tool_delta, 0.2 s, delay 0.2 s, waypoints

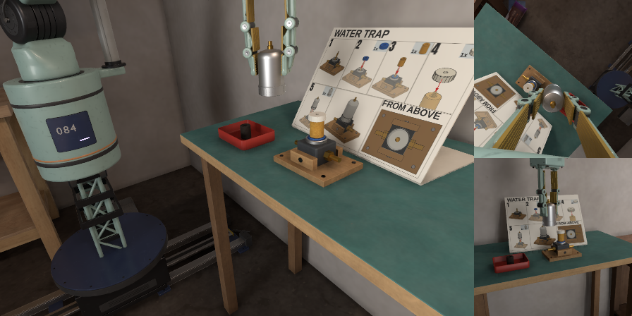R 61 99 651, 0 100 0, -90 0 44, 53. Camera 330, -4 43 90, 100 9 0

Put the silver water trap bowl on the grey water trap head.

R492440487500500423490
